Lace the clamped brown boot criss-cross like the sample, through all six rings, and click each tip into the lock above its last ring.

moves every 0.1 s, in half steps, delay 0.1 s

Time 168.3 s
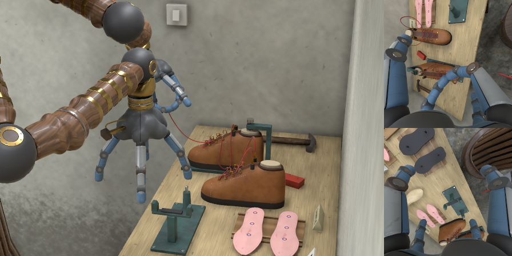C523 R466679596500600500498500600195t500390679i609500679m500609679r391500679e410622511 L481690731545584470425517436000t500507663i617500677m500491664r384500676e454596655

L489530544494468512500e528490537
L490532545494466512500
L492534545494466512500
L491538547495466513500
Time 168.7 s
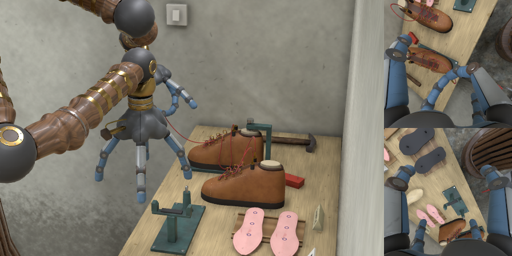C523 R466679597500600500498500600195t500390679i609500679m500609679r391500679e410622511 L480698741544587476443507418000t500507663i617500677m500491664r384500676e460595664

L493540548498466512500
L495542549501466512500
L495544549501466512500e517498532
L495544549501466512500e518496534
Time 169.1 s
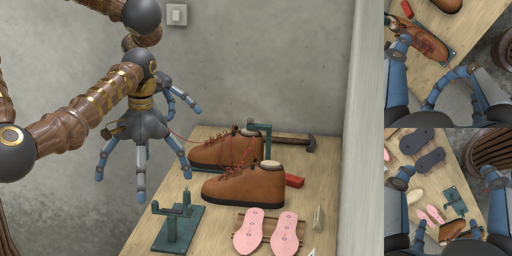C523 R466679596500600500498500600195t500390679i609500679m500609679r391500679e410622511 L478708752540590486466501406000t500507663i617500677m500491664r384500676e464595671

L495544549501466512500e516498533
L495544549501466512500
L496544550501466512500
L496544547501466512500
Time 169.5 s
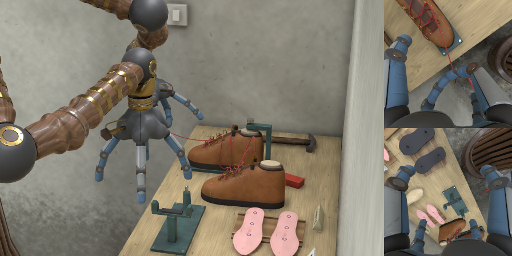C523 R466679597500600500498500600195t500390679i609500679m500609679r391500679e410622510 L478718763534594496492499400000t500507663i617500677m500491664r384500676e468596680

L497544546501464512500
L498550538499464511500
L504554527500466509500e501520521
L509558514501468507500e482544491
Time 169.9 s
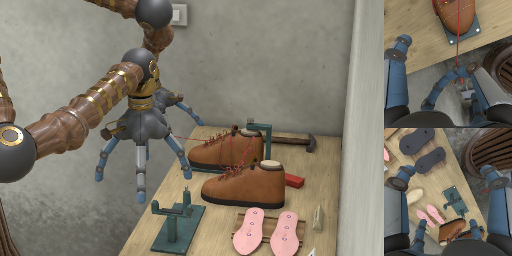C523 R466679597500600500498500600195t500390679i609500679m500609679r391500679e409622510 L478730771527596503520498402000t500507663i617500677m500491664r384500676e470598688

L517558507502470505500e474554480
L534548509503480504500e486538497
L550536512502490501500e490530506
L559526517e488534510
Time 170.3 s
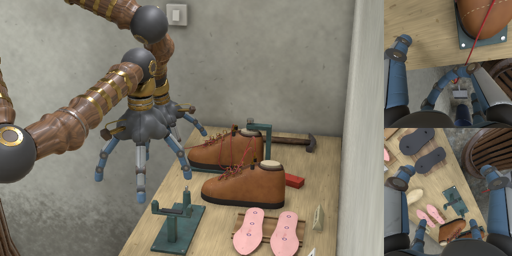C523 R466679596500600500498500600195t500390679i609500679m500609679r391500679e409622510 L486741773522597508535500406000t500507663i617500677m500491664r384500676e466607687

L560522520
L554516517
L546510515
L538508513
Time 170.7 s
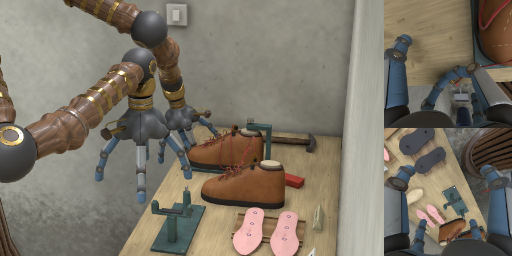C523 R467679597500600500498500600195t500390679i609500679m500609679r391500679e409622510 L498745777522597508535500406000t500507663i617500677m500491664r384500676e466611692

L533506510
L519502507
hold
hold
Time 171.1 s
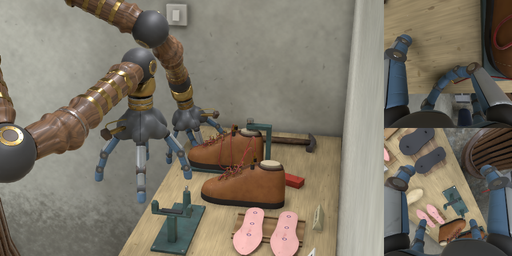C523 R467679597500600500498500600195t500390679i609500679m500609679r391500679e409622510 L503746779522597508535500406000t500507663i617500677m500491664r384500676e467611695

L498498499
hold
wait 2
L497500501
hold
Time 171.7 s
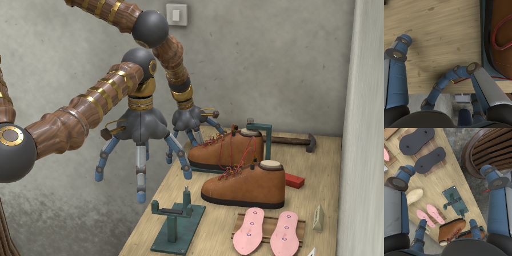C523 R466679597500600500498500600195t500390679i609500679m500609679r391500679e409622510 L503746778523597508535500406000t500507663i616500677m500491664r384500676e467611695

hold
L499500502t500488489i499500500m500520483
Lt500496497m500507495
Lt500501500i501500500m500499500
Lt500502500i501500500
Lt500505500i512500494m500495500r489500495
Lt500507500i519500489m500493499r483500491
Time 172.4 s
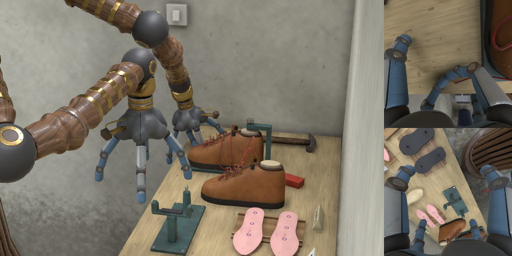C523 R466679597500600500498500600195t500390679i609500679m500609679r391500679e409622510 L503746778523597508535500406000t500510663i618500676m500490664r382500676e467611695

Li523500486r483500490
Li518500488r484500489
Li511500491r486500490
Li505500495r489500491
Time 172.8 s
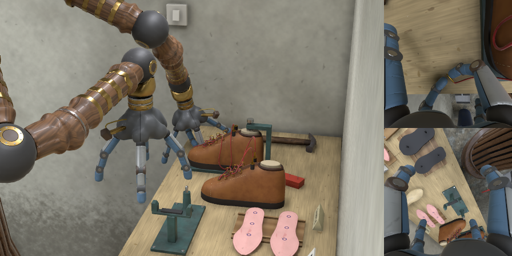C523 R466679597500600500498500600195t500390679i609500679m500609679r391500679e409622510 L503746778523597508535500406012t500515663i642500661m500484663r361500663e467611695

Li503500497r493500495
Li505500496
L497498501i505500496
L492494498501500498500i505500496
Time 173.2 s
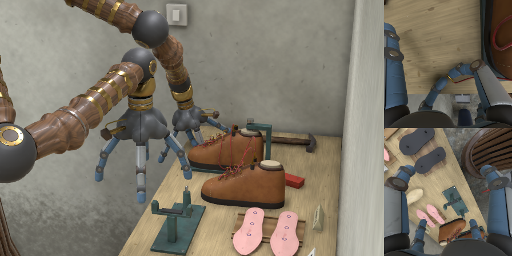C523 R466679597500600500498500600195t500390679i609500679m500609679r391500679e409622510 L503746778523597508535500406012t500515663i644500659m500484663r354500658e467611695

L484492496503500495500
L475496492504500488500
L472500490507500483500r500500499e481520467
L479500496
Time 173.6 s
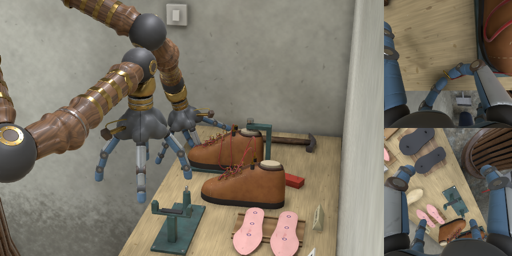C523 R466679597500600500498500600195t500390679i609500679m500609679r391500679e409622510 L499745776530595512535500406012t500515663i646500658m500484663r355500658e464613688

L491500500502500496500r499500499
hold
hold
hold
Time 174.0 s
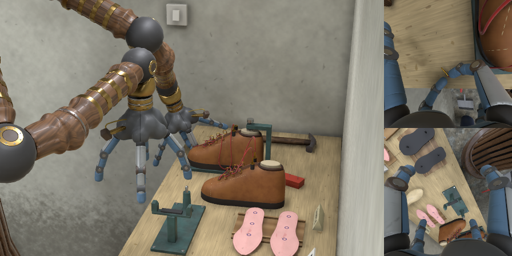C523 R467679597500600500498500600195t500390679i609500679m500609679r391500679e410622511 L498745776532594513535500406012t500515663i646500658m500484663r354500657e463614687

hold
hold
hold
hold
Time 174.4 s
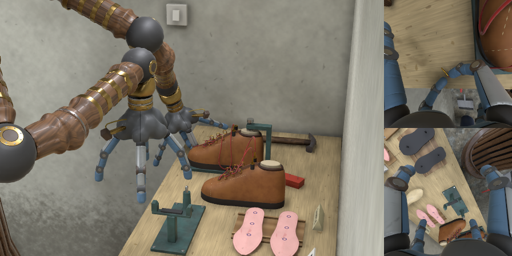C523 R466679596500600500498500600195t500390679i609500679m500609679r391500679e409622510 L498745776532594513535501406012t500515663i646500658m500484663r354500657e463614687

hold
hold
hold
hold
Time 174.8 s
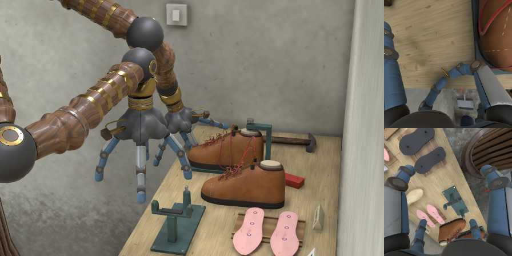C523 R467679597500600500498500600195t500390679i609500679m500609679r391500679e409622510 L498745776532594513535500406012t500515663i646500658m500484663r354500657e463614687

hold
hold
hold
hold
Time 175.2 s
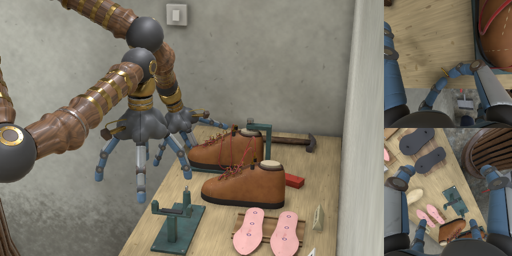C523 R466679596500600500498500600195t500390679i609500679m500609679r391500679e409622510 L498745776532594513535501406012t500515663i646500658m500484663r354500657e463614687

hold
hold
hold
L499508506498502499500
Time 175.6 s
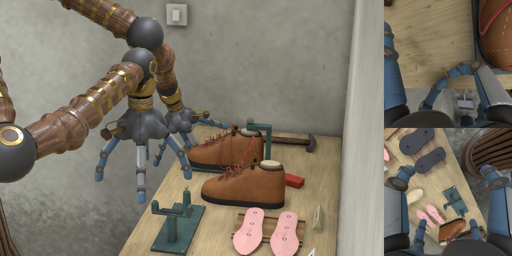C523 R466679597500600500498500600195t500390679i609500679m500609679r391500679e409622510 L498745776532594513535500406012t500515663i646500658m500484663r354500657e463614687

L500514509498506499500
hold
Lt500501500
hold
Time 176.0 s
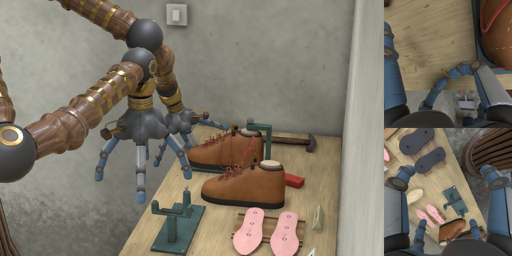C523 R466679596500600500498500600195t500390679i609500679m500609679r391500679e409622510 L499747777532594511533500406011t500515662i646500658m500485662r354500657e463616689

Lt500502501
Lt500498501m500502501
Lt500496501m500504501
hold
Lt500495500m500505500
Lt500496500m500505500
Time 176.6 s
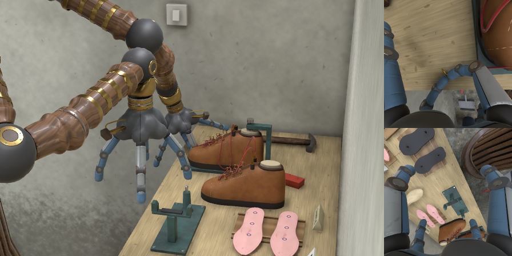C523 R466679596500600500498500600195t500390679i609500679m500609679r391500679e410622510 L499747777532594511533500406002t500510662i646500658m500489662r354500657e463616689

Lt500496500
Lt500499500m499501499
Lt500498498i497500503m499504497r504500503
Lt500496496i493500506m499508494r507500506
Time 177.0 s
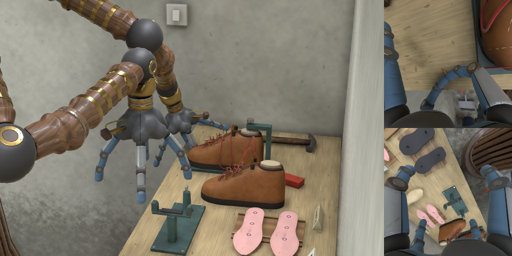C523 R466679596500600500498500600195t500390679i609500679m500609679r391500679e409622511 L499747777532594511533500406000t500508662i646500658m501491662r354500658e463616689

Lt500495496i493500506m499509494r508500506
Li492500506r508500506
Li492500506r508500506
Li492500506r508500505
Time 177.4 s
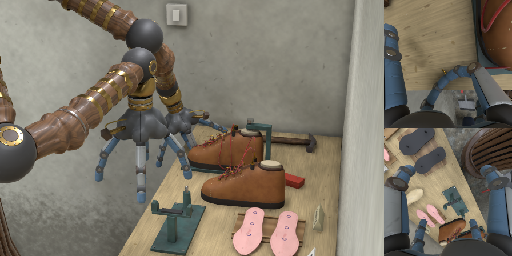C523 R466679597500600500498500600195t500390679i609500679m500609679r391500679e409622511 L499747777532594511533500406000t500508662i636500665m501491662r364500665e463616689

Li492500505r508500505
Li492500505r508500505
L497498501t500493495i493500504m499511492r508500505
L496476498t500490492i493500504m499516487r507500504
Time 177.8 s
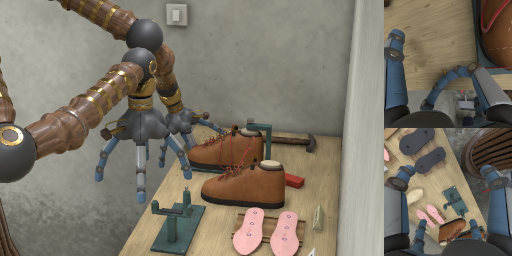C523 R466679597500600500498500600195t500390679i609500679m500609679r391500679e409622510 L499746777532594511533500406000t500508662i627500672m501491662r373500671e463616689

L497446494t500491493i493500504m499514489r508500504
L500424482500502500500t500494495i493500503m499510492r508500504
L504414471t500493494i495500502m499511491e514434460
L507408465499502502500t500492494i496500502m500513490r504500502
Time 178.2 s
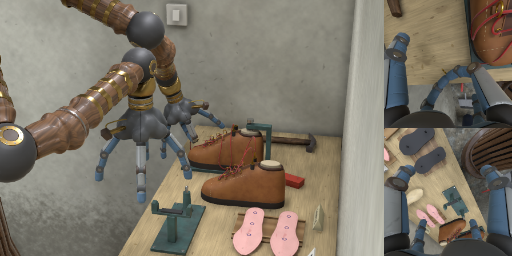C523 R466679597500600500498500600195t500390679i609500679m500609679r391500679e409622510 L499731773533594511532500405000t500508662i619500676m501491663r382500676e465605681

L506408463497502501500t500491492i497500501m500515488
L506408463497504501500t500490492m499516487
L509408462t500489491m499517486e502420458
L511410458499502502500
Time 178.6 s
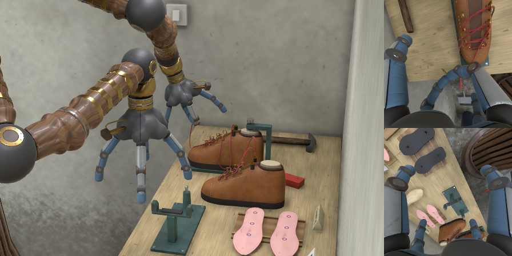C523 R467679596500600500498500600195t500390679i609500679m500609679r391500679e410622511 L501710764533594509530499405000t500508662i616500677m501491663r384500677e465589670

L511412454497504501500
L512414450
L514416447499502502500e482418457
L514416447499504502500e482416461
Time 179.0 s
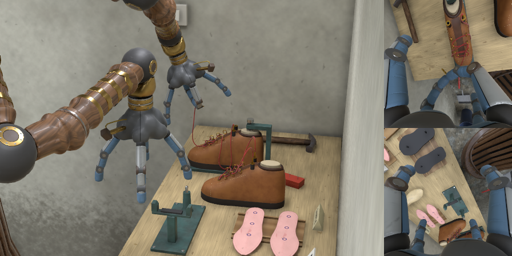C523 R466679596500600500498500600195t500390679i609500679m500609679r391500679e410622511 L504691752532594508528499404000t500508662i616500677m501491663r384500677e462571660

L514416447497504501500
L513416448497502501500
L513418448498504504500
L516416447e466422473
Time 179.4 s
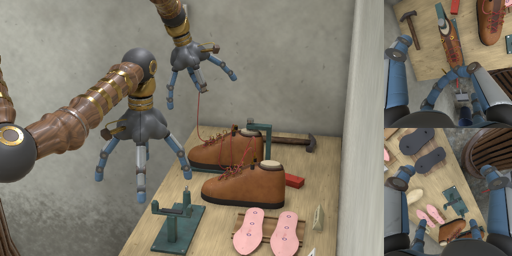C523 R466679597500600500498500600195t500390679i609500679m500609679r391500679e410622511 L507672740532595506525498403000t500508662i616500677m501491663r384500677e455554651

L514416447497504501500e462422473
L514416447e458428473
L513416448499502502500e455432474
L513416448499504502500e452460466
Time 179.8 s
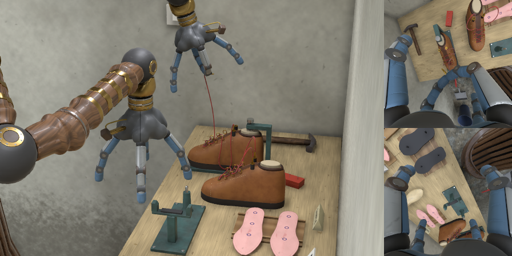C523 R466679596500600500498500600195t500390679i609500679m500609679r391500679e410622511 L511653727531595504523497403000t500508662i616500677m501491663r384500677e445536645

L513418448e450484458
L512424455497504501500e458492464
L510428464e467504469
L506438480497504501500e477502479
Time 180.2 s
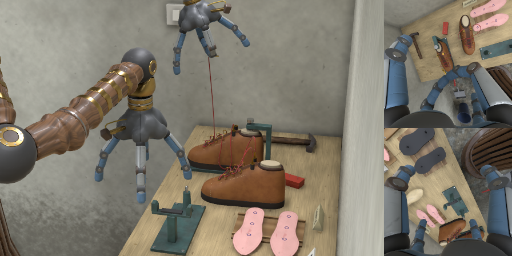C523 R466679596500600500498500600195t500390679i609500679m500609679r391500679e410622511 L514636717531595502520496402000t500508662i616500677m501491663r384500677e434533636

L501452494e488488496
L499474502
Lt500490492m500515488r501500501
Lt500494495i499500501m500510492r502500501
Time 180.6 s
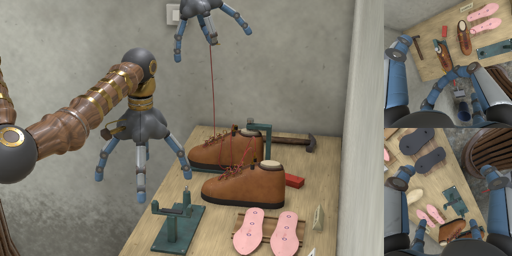C523 R466679597500600500498500600195t500390679i609500679m500609679r391500679e410622511 L514629716530595501519495402000t500508662i616500677m501491663r384500677e432531636

Lt500495496m500508494
Lr501500500
L496498503
Lr499500500
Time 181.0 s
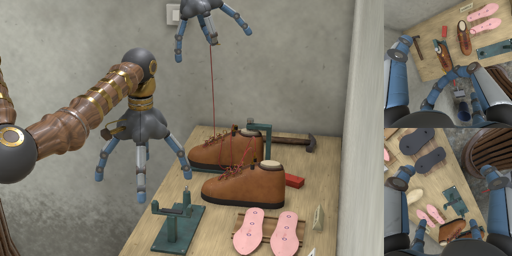C523 R466679596500600500498500600195t500390679i609500679m500609679r391500679e410622511 L514629715530595501519495402000t500508663i615500678m501491663r386500677e432531636

hold
Li501500499r499500500
hold
hold
